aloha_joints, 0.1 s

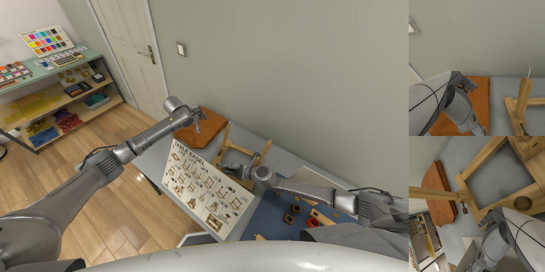R joints 13 51 -63 91 -63 3 -109, 491 -129 112, 34 94 -4, 37 -17 -91, 66, tips 10 -5 134, 16 108 135, 7 47 80, -11 43 71. L joints 46 19 -52 83 41 -57 51, 691 -57 215, -19 -37 -91, -95 30 8, 104, tips 9 10 133, 25 -112 135, 6 -113 135, -11 -113 131. Torso joints 883. Base. Camera 130 -10 825, 62 -6 -78, -11 -99 0
[0.809, 0.327, -0.899, 1.444, 0.708, -0.994, 0.886, 1.00, 0.009, 0.010, 0.133, 0.025, -0.112, 0.135, 0.006, -0.113, 0.135, -0.011, -0.113, 0.131, 0.228, 0.882, -1.103, 1.592, -1.095, 0.059, -1.909, 0.63, 0.010, -0.005, 0.134, 0.016, 0.108, 0.135, 0.007, 0.047, 0.080, -0.011, 0.043, 0.071, 0.883, 0.000, 0.000, 0.000]

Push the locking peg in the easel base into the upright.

[0.810, 0.327, -0.900, 1.442, 0.709, -0.993, 0.885, 1.00, 0.009, 0.010, 0.133, 0.025, -0.112, 0.135, 0.007, -0.113, 0.135, -0.011, -0.113, 0.131, 0.130, 0.836, -0.908, 1.528, -1.190, 0.121, -2.153, 0.64, 0.009, -0.006, 0.134, 0.016, 0.108, 0.136, 0.007, 0.047, 0.080, -0.011, 0.043, 0.072, 0.883, 0.000, 0.000, 0.000]
